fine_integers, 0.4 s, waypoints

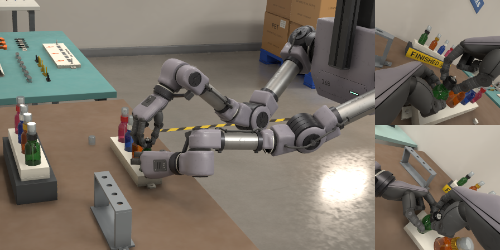R 673 -169 124, 0 1 -100, 99 10 0, 19, tips 13 31 124, 22 65 125, 5 66 125, -12 43 56, -28 40 51. L 678 -164 79, -26 -90 -34, -96 28 0, 31, tips 14 -23 124, 23 -70 125, 5 -70 125, -12 -42 56, -28 -39 51. Base. Camera 1465 1259 787, -51 -79 -35, -85 53 5
67341,-16868,12408,-20967,-23276,-67,1904,1298,3134,12409,2208,6498,12468,500,6579,12482,-1175,4262,5563,-2775,4018,5071,67797,-16439,7932,12123,-16120,8464,3145,1448,-2327,12374,2251,-6959,12505,500,-6986,12506,-1170,-4211,5598,-2758,-3941,5101,0,0,0

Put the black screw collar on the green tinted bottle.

67621,-16719,12404,-28944,-12017,71,416,2279,8016,9312,2015,3862,11360,500,3851,10972,-1161,4230,5575,-2775,4020,5017,67836,-16452,7929,12131,-16121,8494,1693,2147,-7311,9775,2053,-4077,11400,500,-4213,11191,-1147,-4133,5642,-2735,-3948,5092,-2,-1,0
